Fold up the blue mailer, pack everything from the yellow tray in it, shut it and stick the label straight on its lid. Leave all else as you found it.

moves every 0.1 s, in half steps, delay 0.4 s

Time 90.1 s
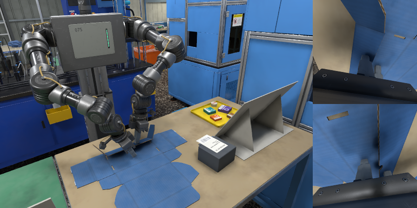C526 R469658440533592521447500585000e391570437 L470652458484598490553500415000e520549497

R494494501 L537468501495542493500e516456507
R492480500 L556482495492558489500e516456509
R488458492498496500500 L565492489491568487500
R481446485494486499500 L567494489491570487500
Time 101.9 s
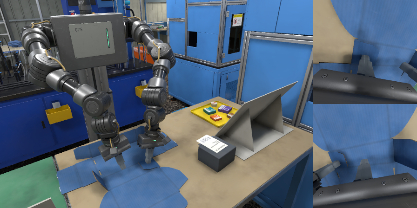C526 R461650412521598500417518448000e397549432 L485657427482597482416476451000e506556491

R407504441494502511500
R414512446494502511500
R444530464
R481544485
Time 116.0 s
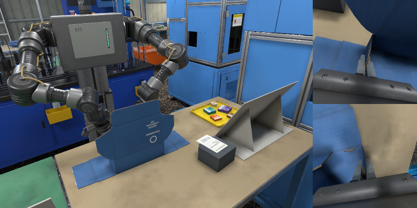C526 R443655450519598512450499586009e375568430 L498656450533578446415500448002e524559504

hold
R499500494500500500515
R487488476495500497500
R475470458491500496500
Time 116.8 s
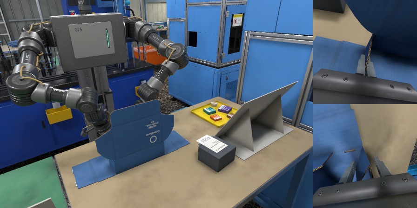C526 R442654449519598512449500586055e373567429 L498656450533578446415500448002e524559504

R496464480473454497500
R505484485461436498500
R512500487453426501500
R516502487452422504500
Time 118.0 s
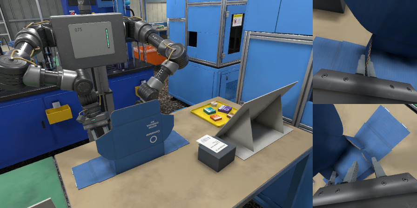C526 R438637436526593474404527502040e374549423 L498656450533578446415500448002e524559504

R501502496498498502500
hold
hold
hold
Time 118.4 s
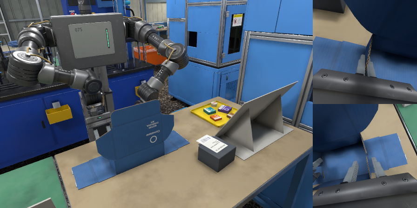C526 R440636434527585455414501450040e384547426 L498656450533578446415500448002e524559504

hold
R504504499
hold
hold
hold
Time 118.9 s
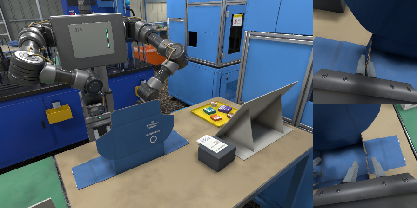C526 R440636434527585454414500449040e385547426 L498656450533578446415500448002e524559504

R510530478e489514498 L505510497507502503504
R517558462500500498494e482530500 L505502495507504503500
R518568456 L505500495
R517558464500500498494
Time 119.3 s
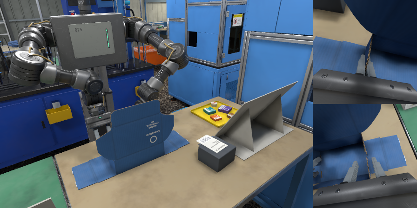C526 R441636434527585454414500449040e385547426 L498656450533578446415500448002e524559504

R514540477500500500494
R510524488500500500494 L502502500
R505510495500500500494
R502506498500500500494
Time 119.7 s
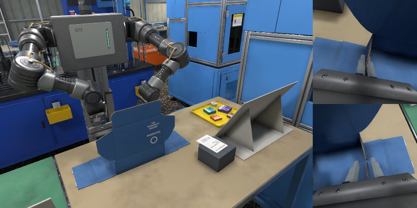C526 R443647428527584454414500449032e383552427 L499656449531579448414500449002e525558504

R500502500500500498494
R500500500500500498494
R500500500500500500494
R502500500500500500495
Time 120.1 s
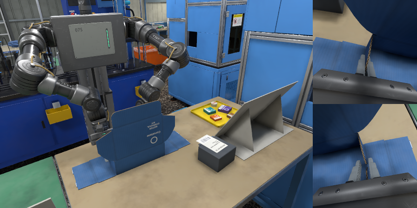C526 R445651425527585454414500449020e383555428 L499656449531580448414500449002e525558504

R502500500500500500497
R500500500500500500497
hold
R500500500500500500497
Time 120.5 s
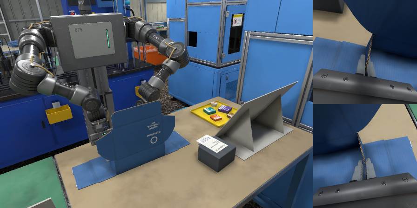C526 R445651425527584454414500449008e382556427 L499656449531580448414500449002e525558504

hold
L502502500500500500519
R500500500500498500504 L502498500
R500502500 L500492500500500500523
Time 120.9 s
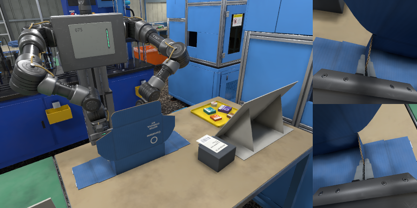C526 R445651425527584454414500449003e383556428 L499656449531580448414500449002e525558504

R500514500 L495482507
R500526500 L489472516
R498538500 L480450533500498500500
R498544500 L473434546501496504500e505478497
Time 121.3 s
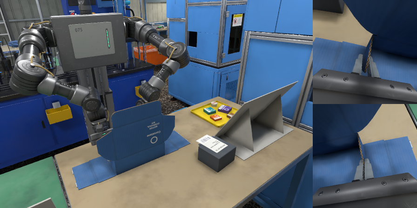C526 R445651425527584454414500449002e382556428 L499656449531580448414500449015e525558504

R498536500502500502500 L474436554500482518500
L479450557498464533500
R498522500 L487470558500444549500
R498518500 L489484559502430559500e544490536
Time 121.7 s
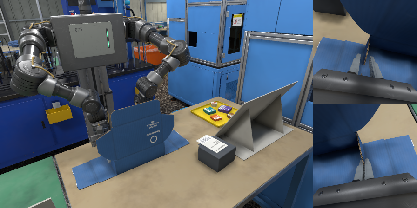C526 R445654425528584453414500449002e382557428 L496648454531579448414500449025e526556504

L492490561506422562500e542474535
L488488562508420562500e542470538
L488486564511418557500e545478544
L489486565515416556500
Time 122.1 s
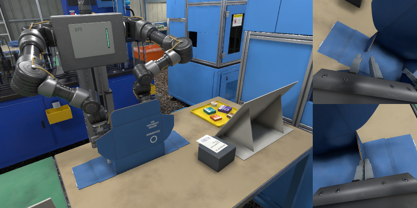C526 R445654425527585455414500449003e382558428 L492639466523586454434479428025e530553507

L488486564520416551500
L482488561524418546500
L456500547519438533500
L433512534515460522500
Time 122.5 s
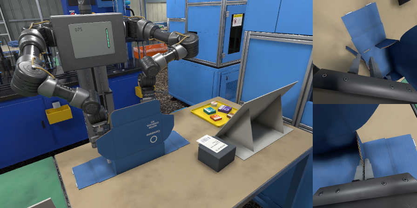C526 R445654425527585455414500449003e382558428 L490636477509593466485467407025e539549515

L444512515508482511500
hold
L498500498
hold
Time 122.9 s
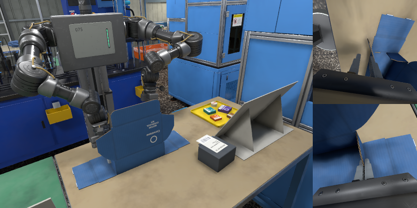C526 R445655425527585455414500449003e382558428 L484635490493598480546485413025e544549522

hold
hold
hold
L501502496
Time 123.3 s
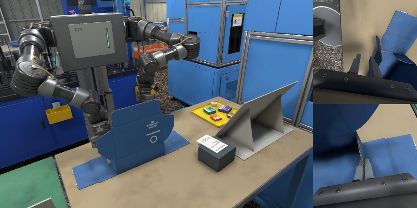C526 R445655425527585455414500449003e382558428 L479636492492598482551489415025e541551519

hold
hold
hold
R498518500498500498490 L502540498e497524507
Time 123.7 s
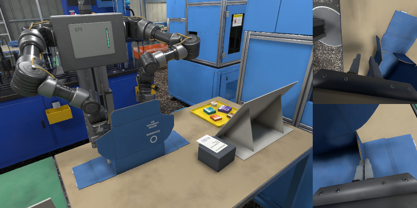C526 R445655425527585455414500449003e382558428 L479636492491598482551489415025e541551519

L502576498
L502592500
L504580499
L510554500
L520530500
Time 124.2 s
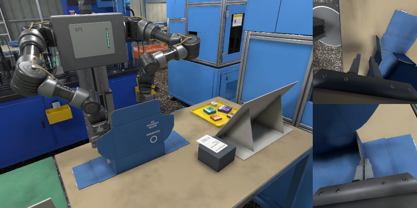C526 R445655425527585455414500449003e382558428 L479638491491598482551489415025e541552519

L538512495
L551506492500500500529
L555500487
L549498480
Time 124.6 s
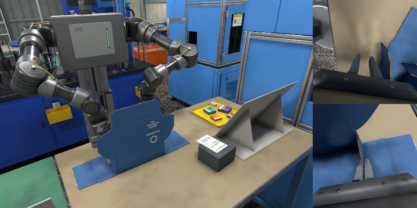C526 R445655425527585455414500449002e382558428 L479654492492598483551489414025e540564524

L538498464
L530500447e496484482
L513500434
L495500432
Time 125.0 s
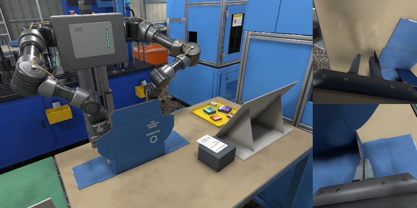C526 R445655425527585455414500449002e382558428 L488655490492598482551489414029e544563530

L473500438
L459500447
L453500458
L451502469502500500500
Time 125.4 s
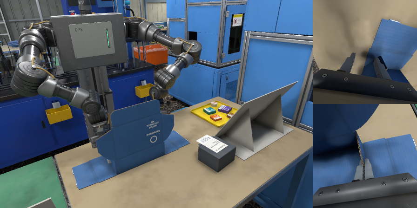C526 R445655425527585455414500449002e382558428 L494655482491598482551489414054e544560528

L441504481511500506500
L435506489521500512460
L454506493519500513460
L481504496509500506460
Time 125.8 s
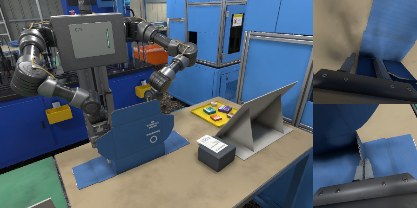C526 R445655425527585455414500449002e382558428 L487654471491598483551489414054e537561518

L500502500502500502460
L500502500500500500468
hold
L500502498
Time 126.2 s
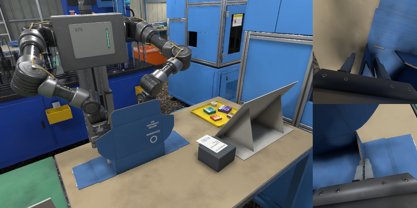C526 R445655425527585455414500449002e382558428 L476655468486599492551501414046e529563509

hold
L500502500505502503531
hold
hold
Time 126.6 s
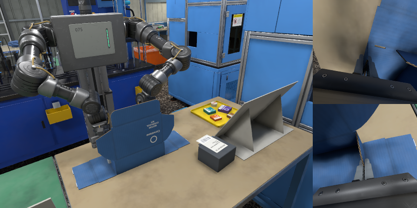C526 R445655425527585455414500449002e382558428 L476655468487599491552499414010e529563510

hold
hold
L500500498502500502500
L504498499500500500515
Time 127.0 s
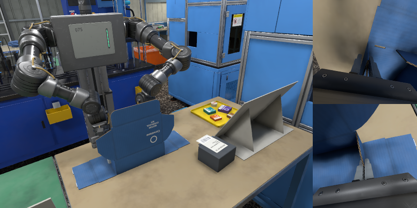C526 R445655425527585455414500449002e382558428 L476655468487599491551499414027e529563510

L525484501491500494500e523482514
L548466505482500489500e542468528
L556440507484500489500
L549424511491502494505
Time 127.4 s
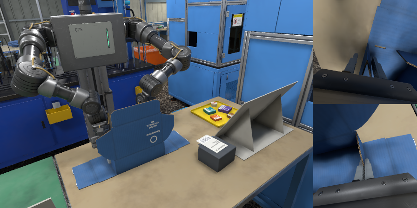C526 R445655425527585455414500449002e382558428 L476655468486599493551501414040e529563509

L545424511495516493500
L549438511498532490500
L561464508498558480500
L572486504497580474500
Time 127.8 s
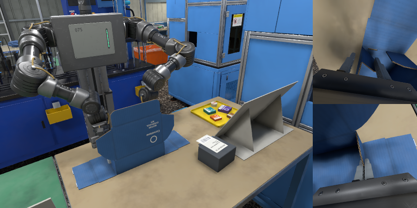C526 R445655425527585455414500449002e382558428 L482651469490598485551492414055e535558514

L578500501498592470500e518466517
L580502500500594469500
L578502501504596467500
L576504503506592468500
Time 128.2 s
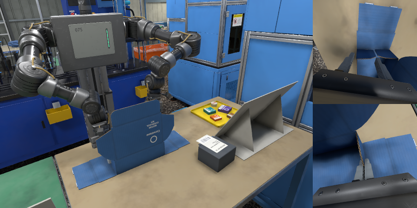C526 R445655425527585455414500449002e382558428 L493636472495598482531484406060e542547519

L576506503506590470500
L579512507507582472500
L581530518506562478500
L581546529505542485500e520510541
